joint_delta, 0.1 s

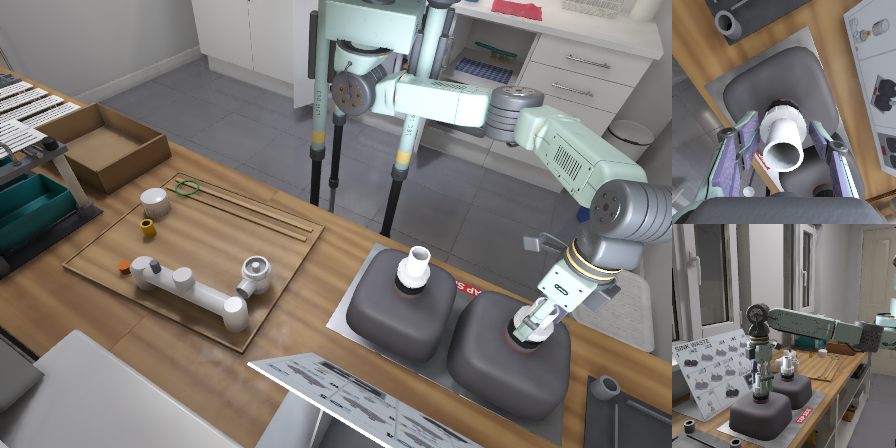R joints -75 100 82 64 84 101 137, 690 430 146, 0 0 -100, 80 -60 0, 64. Torso joints 610. Base. Camera 1087 167 659, -68 -15 -72, -29 95 7

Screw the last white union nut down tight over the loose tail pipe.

R499505508501492494228500 B500500500
